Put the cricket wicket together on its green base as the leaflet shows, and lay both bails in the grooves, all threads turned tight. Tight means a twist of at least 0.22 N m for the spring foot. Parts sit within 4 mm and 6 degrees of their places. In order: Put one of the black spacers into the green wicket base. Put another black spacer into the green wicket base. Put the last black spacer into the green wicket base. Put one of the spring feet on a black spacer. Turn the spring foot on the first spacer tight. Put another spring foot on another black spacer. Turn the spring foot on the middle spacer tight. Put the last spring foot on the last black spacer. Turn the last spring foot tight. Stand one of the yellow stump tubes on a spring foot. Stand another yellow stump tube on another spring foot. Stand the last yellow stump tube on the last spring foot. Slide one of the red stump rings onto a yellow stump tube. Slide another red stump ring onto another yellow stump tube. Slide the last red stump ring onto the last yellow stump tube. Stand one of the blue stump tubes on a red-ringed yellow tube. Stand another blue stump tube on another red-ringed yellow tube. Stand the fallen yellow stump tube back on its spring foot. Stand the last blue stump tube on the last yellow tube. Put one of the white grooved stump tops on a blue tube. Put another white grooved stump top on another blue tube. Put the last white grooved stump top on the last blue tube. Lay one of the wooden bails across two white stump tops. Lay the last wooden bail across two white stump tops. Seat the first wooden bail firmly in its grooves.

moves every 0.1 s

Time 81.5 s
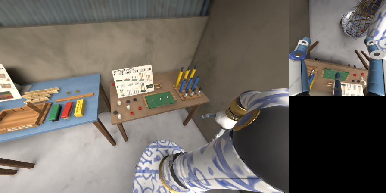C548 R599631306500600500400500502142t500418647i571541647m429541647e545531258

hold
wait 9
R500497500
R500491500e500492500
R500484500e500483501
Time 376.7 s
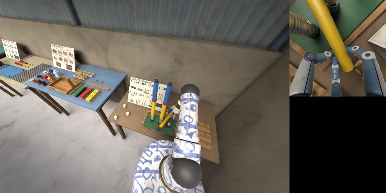C548 R569718376474596491509511599022t500484642i529515647m494495641e562592338

R500500500
R500500500501500499500
R500502500503500498500
R499503500504500497500i470481484m521499488
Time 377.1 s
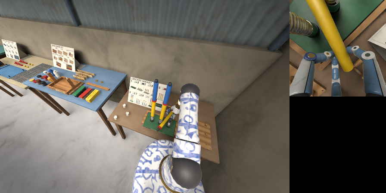C548 R569718376475597493509509599022t500484642i529515647m494495641e562591338

R499504500506501496500
R498504499507501495500
R498504499507500495500
R498504500506500495500
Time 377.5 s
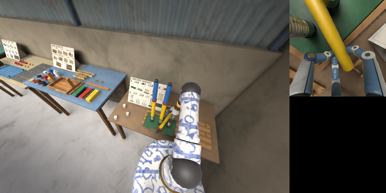C548 R569720376482598502510499599022t500484642i530514647m494495641e561588337

R499503500505500496500
R499502500503500498500
hold
R499500500501501499500
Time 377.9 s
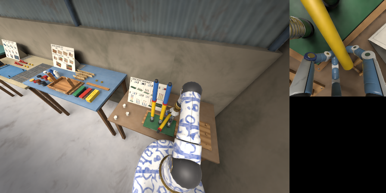C548 R568721376485599507510494599022t500484642i530514647m494495641e562587337

hold
R500500500500500500500
hold
R500500500
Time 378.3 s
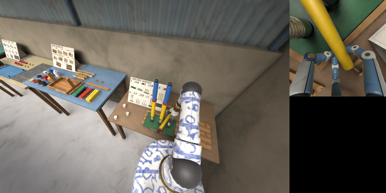C548 R568722376486599507510494599022t500484642i530514647m494495641e562587337

Rt500489500i500499500m493504501
Rt500491499m494503500
Rt500491498m494504500
Rt500491500i499500500m495506501
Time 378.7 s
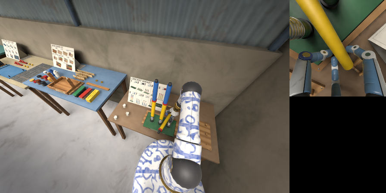C548 R568722376486599508510494599031t500476641i531514647m489496641e562587337

Rt500497501m494508502
Rt500501502m492509504
Rt500504501m489509505
Rm491504504
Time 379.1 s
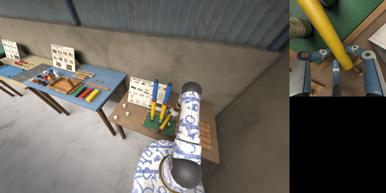C548 R568721376486599508510494599038t500474642i531514647m480506645e562587337

Rm497499501
Rm501497499
Rm502497499
hold
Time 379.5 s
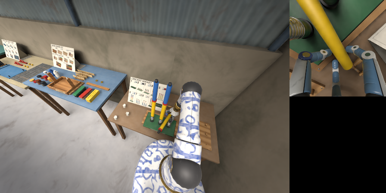C548 R568721376486599508510494599038t500475642i530514647m478504645e562587337

hold
Ri493499502
Ri485495496
hold
Rt500501500i486494495
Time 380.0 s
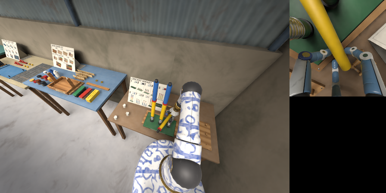C548 R568721376486599508510494599035t500474643i524513647m477503645e562587337

Rt500504500i486494495m501500500
Rt500506499m502500499
Rt500508498m504501499
Rt500509497m505501499
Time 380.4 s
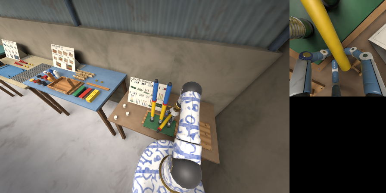C548 R568721376486599507510494599034t500475643i524514647m478503645e562587337

Rt500510496
hold
hold
R500500500
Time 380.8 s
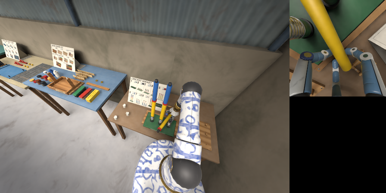C548 R568721376486599508510494599032t500477642i524516648m479504645e562587337

hold
R500498500499500501500
R500496500497500502500
R501495501495500504500
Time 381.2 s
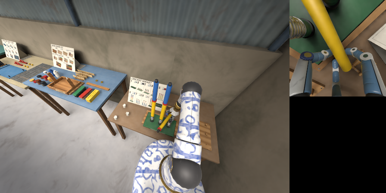C548 R568721376485599506509496599032t500478642i524516648m480504645e561587337

R502493500493500505500
R502492500493500506500
R502492500493500506500
R502493501493500506500
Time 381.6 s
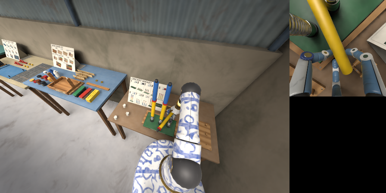C548 R569718376477597496509506599031t500479642i523518648m480504645e562590337

R501494501494500504500
R501496500497500503500
hold
R500499500499500501500
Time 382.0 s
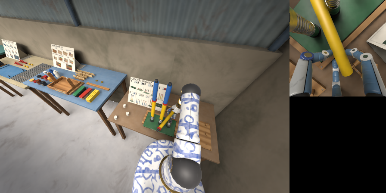C548 R569716376472596491508512599031t500479642i522518647m480504645e563591338

hold
hold
hold
R500501500
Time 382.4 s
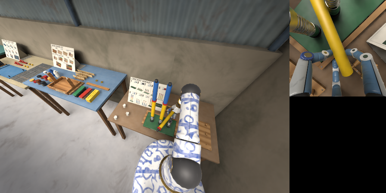C548 R569716376472596490508513599031t500479642i522518647m480504645e563592338

R500502500
R500504500
R500506500
R500508500
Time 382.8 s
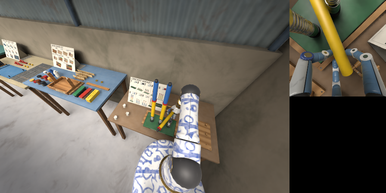C548 R569718376472595490508513599031t500479642i522518647m480504645e563593338

R500509500
R500509500
R500507500
R500504500
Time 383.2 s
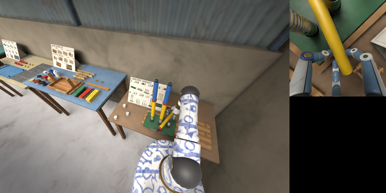C548 R569722376472595490508513599031t500479642i522518648m480504645e563596339

R500502500
hold
hold
hold
Rt500493502i510506501m496499501
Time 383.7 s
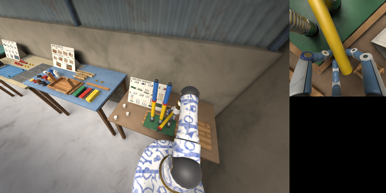C548 R569722376472595490508513599031t500479642i522518648m480504645e564597339

Rt500490502m494499500
Rt500488502i510506500
R500500500t500494502i510505500m500502501
Rt500499502i509503499m504505501
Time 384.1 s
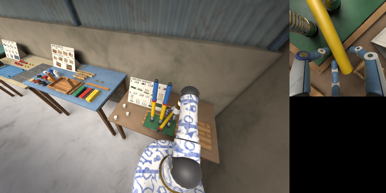C548 R569722376472595490508513599050t500468644i535524648m476504646e564597339

Rt500501502i507501499m506506501
Ri504499499
Rt500500501m503503500
hold
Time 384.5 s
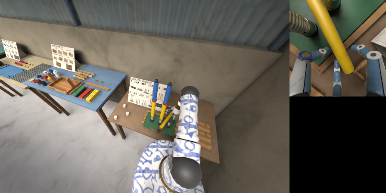C548 R569722376472595490508513599050t500469646i540524647m481509646e564597339

hold
hold
R499500499
R499499498498500499500
R498498497496500499500
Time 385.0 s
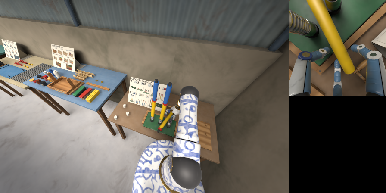C548 R569722376473596488508514599050t500468646i540524647m481510646e563597339

R496498495495500499500
R494499493494500499500
R493499492492500499500e486507505
R493499493493499499500
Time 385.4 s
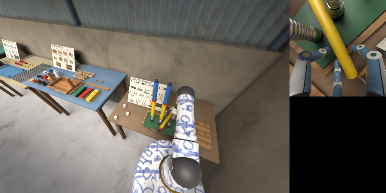C548 R567721372474594479508524597050t500468646i540524647m481510646e559598341

R494500494494500499500
R497500495496500499500
R498500497
Rm500501501
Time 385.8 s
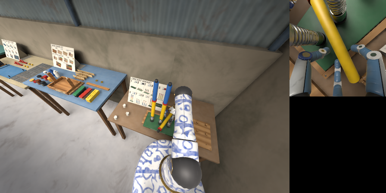C548 R565721371475594475508528596050t500468646i540524647m482510646e556599341

hold
Rm499501502
hold
Rt500502500i498498499m502499500
Rt500504501i496497500m505497500
Ri496497500
Rt500505500i496497500m505497500
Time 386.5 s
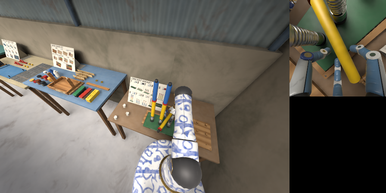C548 R565721370475594475508528596042t500472647i537521647m486508647e556599341

Rt500506500i496497500m505497500
Rt500506500i495497500m505497500
Rt500506500i495497500m505497500
Rt500506500i499500500m501500500
